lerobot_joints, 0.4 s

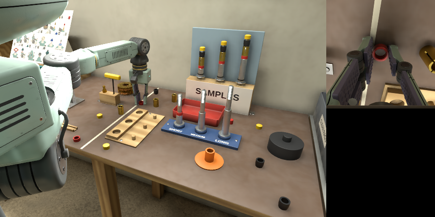R joints -43 96 95 55 83 90 158, 871 183 779, -1 1 -100, 18 -98 -1, 23. Torso joints 572. Base. Camera 66 -329 1236, 79 39 -47, 44 -90 -1
{"j1.pos": -42.9, "j2.pos": 95.7, "j3.pos": 94.6, "j4.pos": 54.6, "j5.pos": 83.0, "j6.pos": 89.9, "j7.pos": 158.1, "grip.pos": 19, "t1.pos": 572.3, "forward.pos": 0.0, "left.pos": 0.0, "turn_left.pos": 0.0}

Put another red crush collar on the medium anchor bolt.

{"j1.pos": -42.9, "j2.pos": 98.0, "j3.pos": 93.4, "j4.pos": 55.0, "j5.pos": 81.8, "j6.pos": 92.2, "j7.pos": 157.4, "grip.pos": 16, "t1.pos": 572.4, "forward.pos": -0.1, "left.pos": 0.0, "turn_left.pos": 0.0}
